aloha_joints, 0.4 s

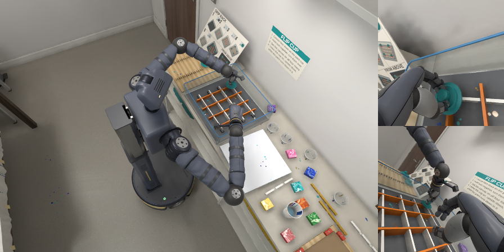R joints 65 71 -65 130 76 -24 9, 479 -117 155, 35 46 -82, 49 66 58, 18, tips 15 30 125, 24 63 125, 7 63 126, -10 40 66, -21 39 59. L joints 107 18 -119 81 72 -69 97, 665 118 63, 0 -2 -100, -88 -48 1, 20, tips 15 -29 124, 23 -65 125, 7 -64 125, -10 -43 56, -22 -42 51. Torso joints 630. Base. Camera -105 -642 1274, 24 43 -87, 87 -50 0
[1.872, 0.322, -2.083, 1.406, 1.258, -1.210, 1.695, 0.21, 0.015, -0.029, 0.124, 0.023, -0.065, 0.125, 0.007, -0.064, 0.125, -0.010, -0.043, 0.056, -0.022, -0.042, 0.051, 1.132, 1.237, -1.136, 2.266, 1.322, -0.419, 0.158, 0.19, 0.015, 0.030, 0.125, 0.024, 0.063, 0.125, 0.007, 0.063, 0.126, -0.010, 0.040, 0.066, -0.021, 0.039, 0.059, 0.630, 0.000, 0.000, 0.000]

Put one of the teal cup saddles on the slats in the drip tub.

[1.861, 0.317, -2.086, 1.400, 1.250, -1.210, 1.708, 0.06, 0.016, -0.040, 0.121, 0.022, -0.057, 0.123, 0.006, -0.059, 0.123, -0.010, -0.042, 0.056, -0.021, -0.041, 0.052, 1.132, 1.238, -1.136, 2.266, 1.323, -0.419, 0.158, 0.19, 0.015, 0.030, 0.125, 0.024, 0.064, 0.125, 0.007, 0.063, 0.126, -0.010, 0.040, 0.066, -0.021, 0.039, 0.059, 0.630, 0.000, 0.000, 0.000]
